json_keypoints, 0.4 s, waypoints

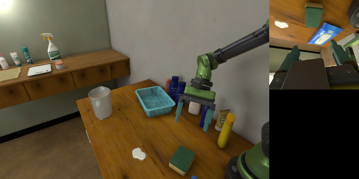R 222 33 176, -9 55 -83, -95 -29 -8, 84. Camera 105 430 532, 60 -63 -49, -74 -67 -5
{"arm": {"points": [233.4, -32.8, 275.3, 271.9, 48.1, 180.1, 172.7, 18.2, 171.3]}}

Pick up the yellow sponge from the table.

{"arm": {"points": [218.4, -72.5, 208.8, 269.0, 5.2, 116.5, 165.0, 3.0, 116.3]}}
